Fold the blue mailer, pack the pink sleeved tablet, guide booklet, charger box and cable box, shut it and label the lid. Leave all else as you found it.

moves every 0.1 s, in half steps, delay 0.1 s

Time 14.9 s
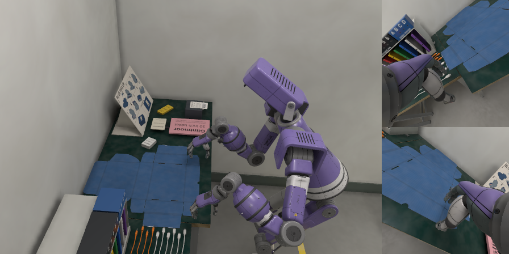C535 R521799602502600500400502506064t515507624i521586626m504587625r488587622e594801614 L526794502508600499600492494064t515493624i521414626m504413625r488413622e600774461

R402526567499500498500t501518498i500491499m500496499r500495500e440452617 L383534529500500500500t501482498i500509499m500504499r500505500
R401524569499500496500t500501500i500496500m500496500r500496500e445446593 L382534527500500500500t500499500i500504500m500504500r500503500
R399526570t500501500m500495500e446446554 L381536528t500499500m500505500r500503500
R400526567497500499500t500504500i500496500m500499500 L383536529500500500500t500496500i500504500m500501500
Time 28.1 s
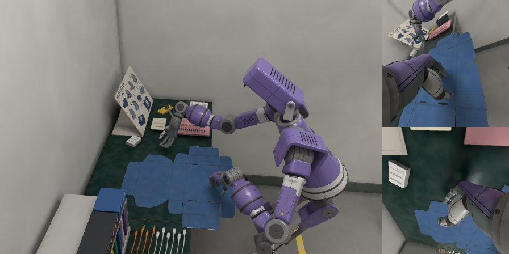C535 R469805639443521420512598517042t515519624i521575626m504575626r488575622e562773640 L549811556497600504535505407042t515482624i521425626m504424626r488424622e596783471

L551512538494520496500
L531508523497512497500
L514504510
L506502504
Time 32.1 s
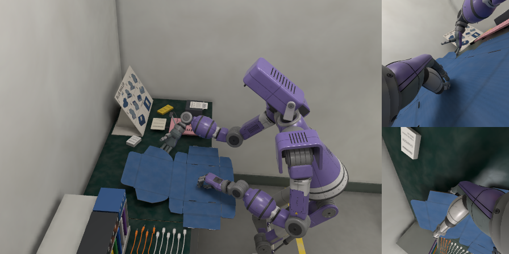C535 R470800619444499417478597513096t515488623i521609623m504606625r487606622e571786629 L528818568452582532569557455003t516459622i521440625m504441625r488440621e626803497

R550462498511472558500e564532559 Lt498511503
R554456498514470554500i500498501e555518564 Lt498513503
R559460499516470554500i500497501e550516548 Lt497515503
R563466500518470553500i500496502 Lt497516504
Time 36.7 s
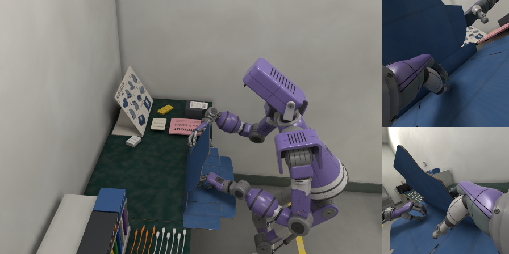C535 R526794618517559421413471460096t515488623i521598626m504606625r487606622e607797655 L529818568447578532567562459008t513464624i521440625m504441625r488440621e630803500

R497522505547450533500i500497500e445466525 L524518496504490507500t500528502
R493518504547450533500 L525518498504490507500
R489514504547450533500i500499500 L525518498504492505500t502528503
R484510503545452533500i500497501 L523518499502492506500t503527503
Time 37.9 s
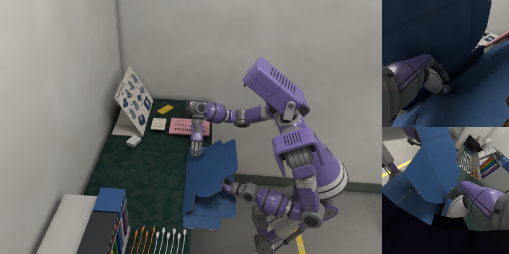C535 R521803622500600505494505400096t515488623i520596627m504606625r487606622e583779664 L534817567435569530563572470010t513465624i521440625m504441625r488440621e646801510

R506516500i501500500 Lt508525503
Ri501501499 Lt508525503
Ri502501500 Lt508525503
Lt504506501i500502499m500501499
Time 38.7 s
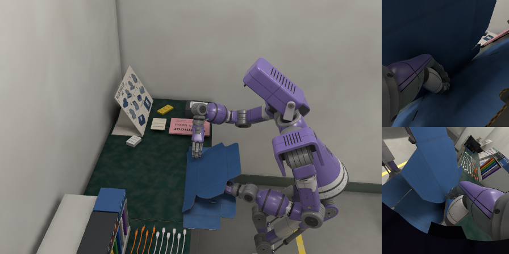C535 R522804622499600504494504400096t515488623i520597626m504606625r487606622e585780665 L535819567436571530564571469000t515458622i521445624m504443624r488440621e646801510

Lt500511504
Ri503499501
Ri503498501 Lt500512503
Lt499513503
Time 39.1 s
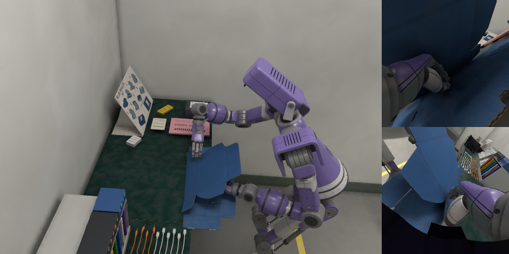C535 R522804622499600504494504400096t515488623i520597626m504606625r487606622e585780665 L535819567436571530564571470002t515458622i521441625m504441625r488440621e646801510

Ri503500500 Lt499514503
Lt499515504
Lt499516504
Ri502499500 Lt499517504
Lt499518504
R496506499i502498501 Lt499519504
R483504499 Lt499520503
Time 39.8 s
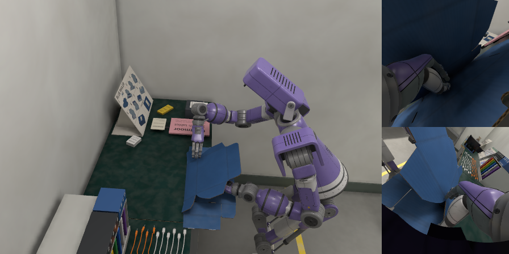C535 R522804622499600504494504400096t515488623i521597626m504606625r487606622e585780665 L535818567436570530563571470004t515460623i521441625m504441625r488440621e646801510

R469504502i502497501 Lt499521503
R457502504i501498500 Lt499522503
R453500505502500499500 Lt499522504
R456502507i499503499 Lt499523504
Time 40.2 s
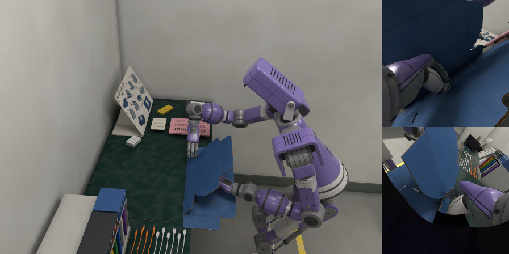C535 R515804623500600505495505400096t515488623i523596627m504606625r487606622e580778662 L535818568435570531563571470006t515462623i521441625m504441625r488440621e646801510

R465504514496504501500i499505499 L501512497496504495500t499523504
R480502528486514503500i499504499 L497510497494510489500t499523503
R491500541479520505500i499503499 L490510495489522480500t498524503
R494500551476522504500i499501500 L480510496482536472500t498524503
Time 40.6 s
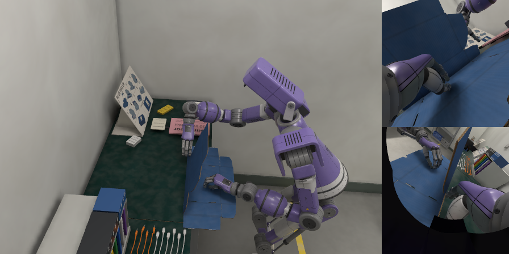C535 R509805627499600498488498401096t515488623i521601625m504606625r487606622e577776661 L534818567440573532564568466008t516464624i521441625m504441625r488440621e644801507

R493500559480518503500i500499500 L470512493476546466500t497524503
R493502572490512501500i500497501 L465518489466554463500e312444382
R492502583496508501500i500497501 L459522486457558462500t493521502e321440432
R490502584502512499500i500497501 L459524486452562465500t488521502e336442477
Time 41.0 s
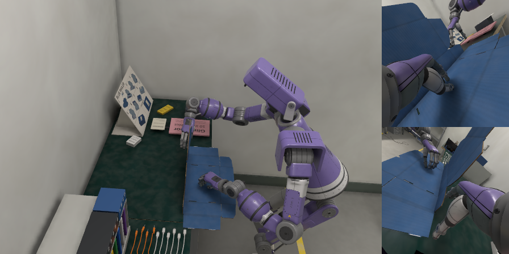C535 R508805640496599487477486404096t515488623i520600625m504606625r487606622e582776666 L530817567470589533560545434011t524467624i521441625m504441625r488440621e612796482

R490500575504518499500i500501500 L460522488452562472500t486521502
R487500561506524498500i501506499 L466522488455556479500t484521502
R488502540506522498500i501507498 L475524489463544485500t482520501
R493502522 L482528491471534491500t481519501
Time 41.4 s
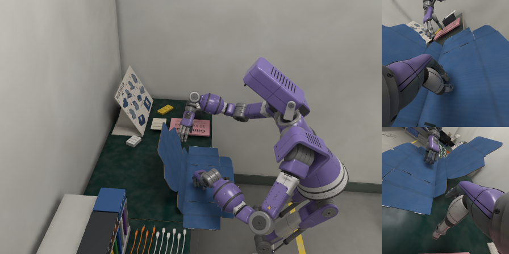C535 R506805654496599489466488407096t515488623i521602625m504606625r487606622e583772670 L525818566495599513536514408012t522468625i521441625m504441625r488440621e582785482

L487530492482520496500t482517500
R497500497500500500500i500503499 Lt482514500
L494528487496504501500t481513499
Lt481511499
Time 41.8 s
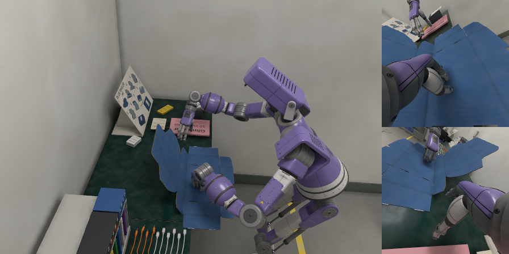C535 R505805656495599491461490408096t515488623i521604625m504606625r487606622e583772671 L523819566501600500521500402015t519471625i521441625m504441625r488440621e572781487

Lt481510499
Lt481509499
Lt481507499
R493504498 Lt482506499
Lt482505499
L493526492t483504499
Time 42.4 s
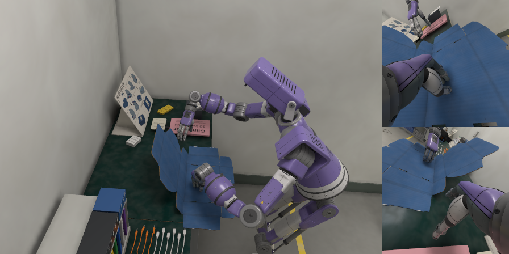C535 R505805656495599491461489408096t515488623i521605624m504606625r487606622e583772671 L523819565501600499521499402015t515471625i521441625m504441625r488440621e572781487

Lt484503499
Lt485503499
Rt500501500i500498500m500498500r500499500 Lt486502499
R492508494500506500500t500506501i500493501m500493500r500493500 Lt486501499
R485518486502512499500t500512501i500488500m500488500r500489500 Lt487501499
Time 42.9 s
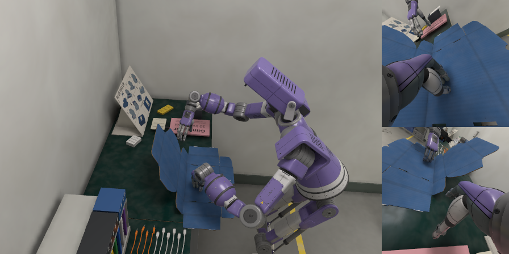C535 R505805656495599491461490408096t515488623i521604625m504606625r487606622e583772671 L523819565501600499521499402013t513469625i521441625m504441625r488440621e572781487

R471534472503524497500t500514501i500493499m500488500r500490499 Lt488500499
R461546458503534497500t500506500i500495498m500495500r500490499
R467544433504530499500t500505500i500500499m500495500r500496500 Lt490500499
R483528413502518499500i500499500m500499500r500496500 Lt490499499
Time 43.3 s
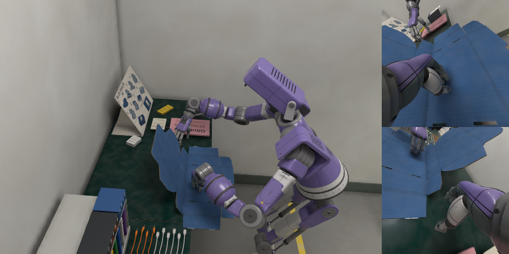C535 R499812649496600493444492417075t515502624i521591625m504593625r488592621e583776667 L523819565500600499521499402012t512468625i521441625m504441625r488440621e572781487

R517504431499504503500t500511500i500495500m500496500 Lt491499499
R549484469495490504500t500501500i500499500m500499500
R567474492493480504500i500499500m500498500 Lt492499499
R572472482489474506500 Lt493499499
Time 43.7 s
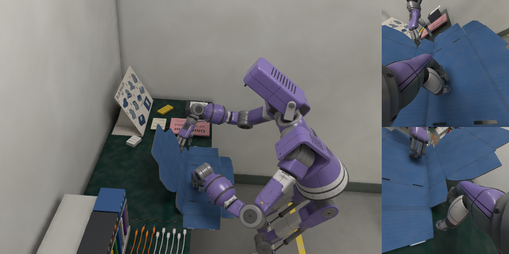C535 R505811638494599492444490418067t515508624i521589625m504590625r488590621e588782665 L522819565500600499521499402012t512468625i521441625m504441625r488440621e572781486

R564478466489472504500 Lt494498499
R559484450489474504500
R551496438494482502500 Lt495497499
R547504433501494497500 Lt496497499
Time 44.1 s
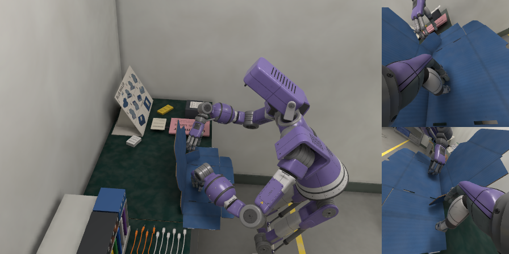C535 R519807629491598484461482410069t515505624i521589625m504589625r488589621e598784669 L522819565500600499521499402012t512468625i521441625m504441625r488440621e572781486

R536512426504504494500 Lt497497499
R522516423505512496500
R507522420505518496500 Lt498496499i500499500
R491524423503522497500
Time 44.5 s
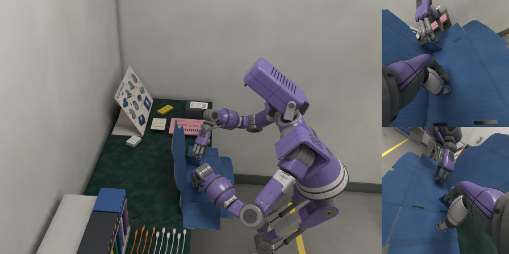C535 R526809616493599487458486411069t515505624i521589625m504588625r488589621e602788666 L522819565500600499521499402012t512468624i521441625m504441625r488440621e572781486

R473528431501524497500m500501500 Lt499496500i500499501
R459530440500528500500e482530441 Lt499496500m500499500
R457524460500526500500r500501500 Lt499495499
R464518476500518500500 Lt499495499
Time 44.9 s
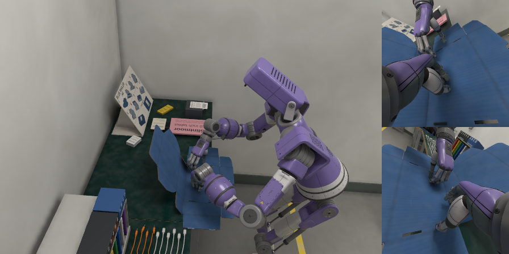C535 R521815600493599490440488421069t515505624i521589625m504589625r488589621e599794656 L522819564500600499520499402011t513467625i521441626m504440625r488440621e572781486

R478510491 Lt500495499i499499500
hold
R502500506501498502500
R511496513500492500500r500502501 Lt500494499
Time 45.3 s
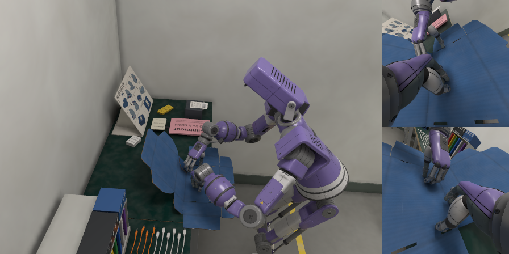C535 R517816598492599491436488424069t515505624i521589625m504589625r488589621e597796651 L522819564500600499520499402011t514467625i521441625m504440625r488440621e572781486

R524490526500484500500 Lt500494499
R534482539500476500500
R535476560498472501500 Lt501494498
R526472576498472501500 Li501499500
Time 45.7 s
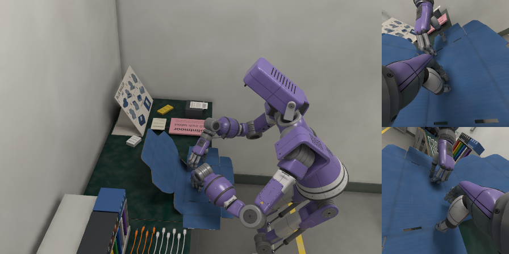C535 R523813604492599490446487417069t515505624i521589625m504589625r488591622e600794657 L522819564500600499520499402011t514467625i520441625m504440625r488440621e572781486

R504474585496476499500r500499499
R483480586494478500500
R469486582494484502500 Lt501493499i500499501
R463492572494492502500
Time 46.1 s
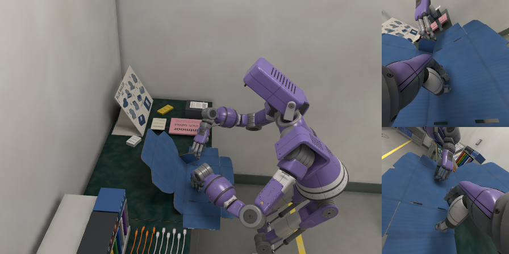C535 R524808619493599486460484410069t515505624i521589625m504589625r488590621e601787668 L522819564500600499520499402012t515467624i521440625m504440625r488440621e572781486

R469496551496500501500
R477500531500506500500
R488502515 Lt501492498
hold
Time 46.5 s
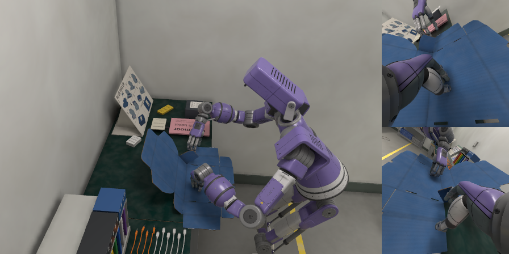C535 R518807631492598483461482410069t515505624i521589625m504589625r488590621e598783670 L522819564500600499520500402011t515467625i521441626m504440625r488440621e572781486

R496502501
hold
Rt500502500i500498500m500498500r500498500 Lt502492498i500498500
R504498507t500507500i500492500m500493500r500492500
R511496515t500512500i500488500m500488500r500488500 Lt502491498
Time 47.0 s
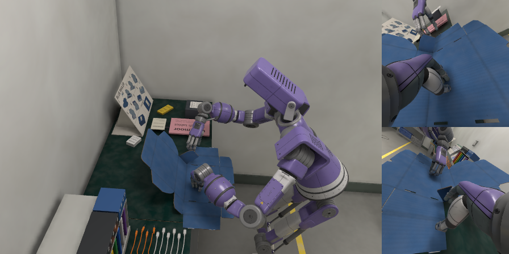C535 R518807631492598484461482410067t515506624i521588625m504588625r488588621e598783670 L522819564500600500520500402011t515467625i521440625m504440625r488440621e572781486

R532494519494502502500t500512500i500489500m500488500r500489500e539508510
R551494512487506506500i500496500m500498500r500495500
R572500482476512517500t500498500m500499500r500499500
R588508449464516525500t500501500i500499500m500498500r500499500
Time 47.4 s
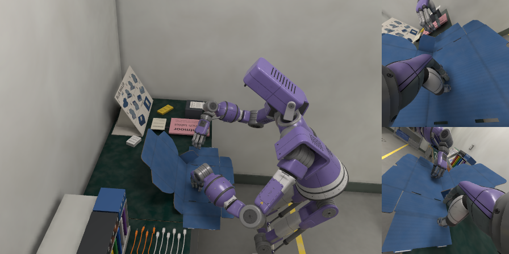C535 R526805633487597478459475412044t515518624i521577625m504578625r488577621e606785672 L522819564500600499520499402011t515466624i521440625m504440625r488440621e572781486

R598512429457520529500t501514498i500491499m500494499
R599512424453520531500t500501500i500499500m500499500e669554394
R601512424454522532500t500499500i500501500m500500501e667538363
R601512424454522532500m500501501 Li499500501
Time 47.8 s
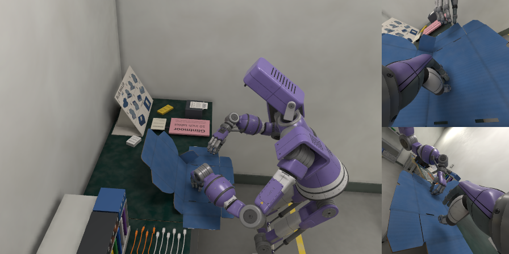C535 R546806618463581454457441431037t515522624i521573625m504575625r488576621e639795660 L522819564500600499520499402011t515466624i521440625m504440625r488440621e572781486

R602514421453522531500e647480360 Lt502491498
R596516421455520530500t500499500e623454391
R579530429462518525500e586452422
R560550435469514521500e549468445 Li500497501
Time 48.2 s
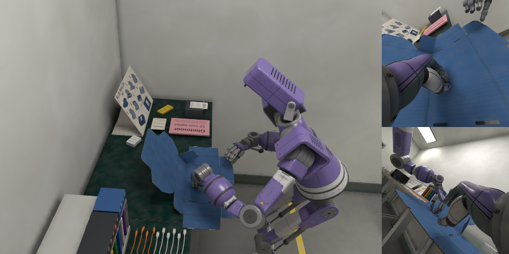C535 R564807603441556441464417457041t515519624i521575625m504575626r488576621e670792632 L522819565500600500520500402006t515462624i520443625m504440625r488440621e572781486

R524564445483508512500e504498482 Lt500502501i500495502m500500501
R492572456e475522502 Lt499507502i501494502
R461548471e458532508 Lt499508502i501493502
R446514483 Lt498509502i501492502m500499501
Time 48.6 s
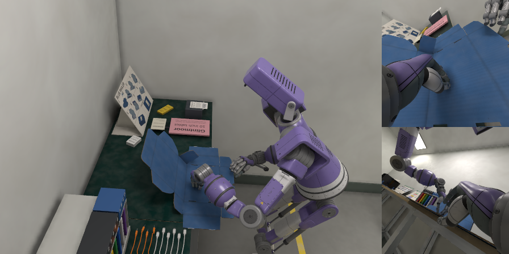C535 R570820591432540439470408473042t515519624i521575625m504575626r488576621e673790625 L522819565500600501520501402001t517459623i520445625m504441625r488440621e573781486

R454476488508490493500 Lt498510502i501491502
R470448491514482485500 Lt497511502
R475434494522474478500 Lt497512502i501490502
R464432493528468476500 Lt497513502
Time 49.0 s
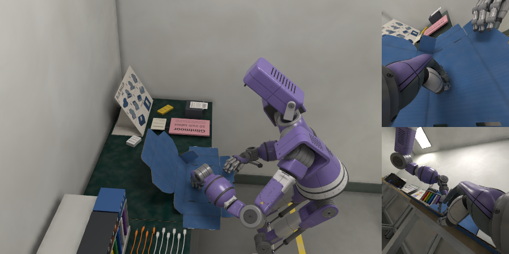C535 R562815588440549436467413464045t517516624i521575625m504575626r488576621e667794632 L522819565499600501520501402003t516461623i521443624m504441625r488440621e573781486

R446438491534468476500t497504500e368474690 Lt497513502i501490502m500499501
R436452492535474478500t496506500e339464660 Lt498512503i501491503
R429470495535484478500e344470601 Lt498512503
R425486496533496480500t495509499 Li500490503m500498502
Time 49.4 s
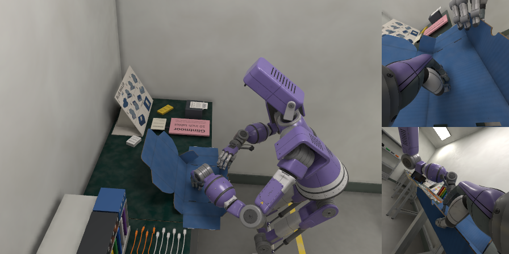C535 R553805587464572441463431438047t519513625i521575625m504575626r488576621e643789667 L522819565499600501520501402007t515464623i521442625m504441625r488440621e573781486

R423502497534500482500t493510499 Lt497512503
R429516497530502483500
R442520498525502487500t491510498 Lt498512503
R459520497518500492500t490509498 Lt498513503
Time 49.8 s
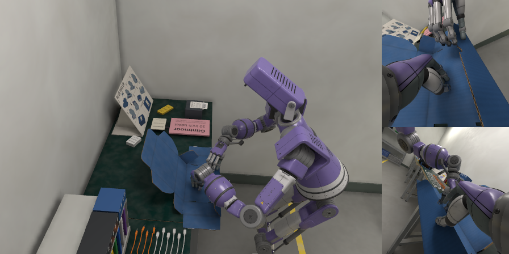C535 R540806586476588459455452425042t519518625i521575625m504575626r488576621e620790669 L522819565499600501520501402009t515464624i521440625m504441626r488440621e573781486

R477516499511500496500 Lt498513502
Rt490505499 Lt498514502
Lm500498500
R487508500t488504499
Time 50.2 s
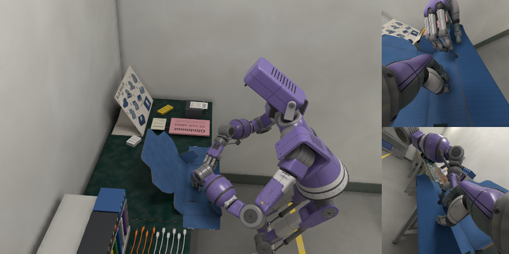C535 R537808586479591464453459422040t519521624i521575625m504575626r488576621e613791667 L522819565499600501520501402010t515465624i521440626m504441626r488440621e572781486

Rt487503499 Lt498514502
Rt486503499 Li501493502
Rt485503498
Rt484503498
Lm500501500
Rt483503498
Lt499512502i501493501
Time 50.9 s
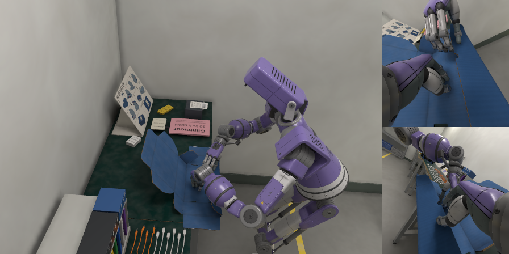C535 R537807586479591464453459422041t519519624i521575625m504575626r488576621e613791667 L522819565499600501520501402012t515467624i521440626m504439626r488440621e572781486

Rt482503498 Li501494501
hold
Rt481503498
hold
hold
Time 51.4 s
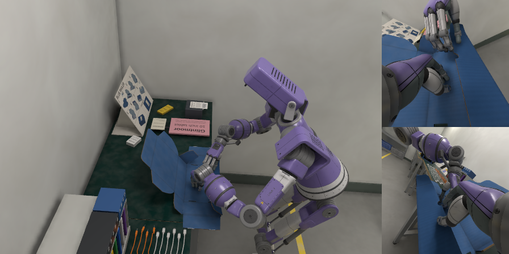C535 R538807586479591464453459422041t517519624i521575625m504575626r488576621e613791667 L522819565499600501521501402012t515467624i521439626m504440626r488440621e572781487

R495504504496498506500t481502498 Li500496501m500501499
R504498507491498510500
R522490507483498512500 Lt499511503
R541484507476498517500 Li500497501
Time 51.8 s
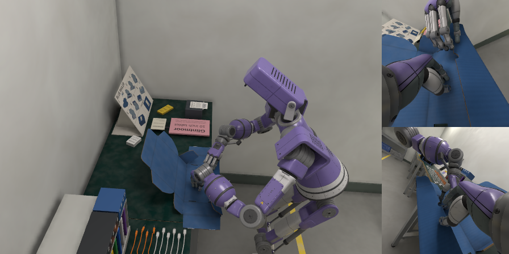C535 R539807586477589461454455424038t509522624i521575625m504575626r488576621e616790668 L522819565499600500520501402012t515467624i521439625m504441625r488440621e572781487

R557490506470498518500t494498499
R564498508468500519500t498497500e594474523 Lt499511502i500499501m500499501
R559510518472502518500t503496501e599484500 Li500500501
R549516528475506515500t506496501 Lt499511501
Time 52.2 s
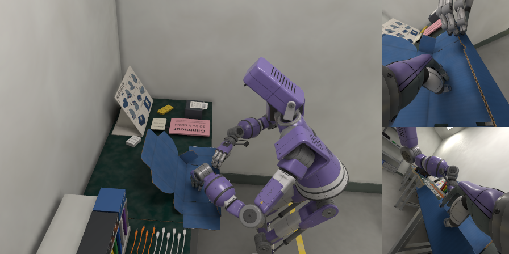C535 R548803587468579447460438432038t499522622i521575625m504575626r488576621e632786674 L522819565500600500520500402012t515466625i521437626m504441625r488440621e572781487

R536516530482506510500t508497501 Li500501500
R519510525491506505500t512499501
R507508515t510500501 Lt499509501
R501504504498502501500 L506528492497500499500t499508501i500500499
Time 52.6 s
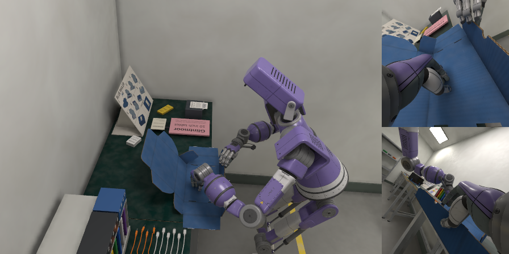C535 R557805592459566437465425444042t508518624i521575625m504575626r488576621e649786668 L521819565500600501520501402013t515468625i521439626m504440626r488440621e572781487

Li500501499
Rt501500500 Lt499507501
R498502501 L504526492
Lt500507502
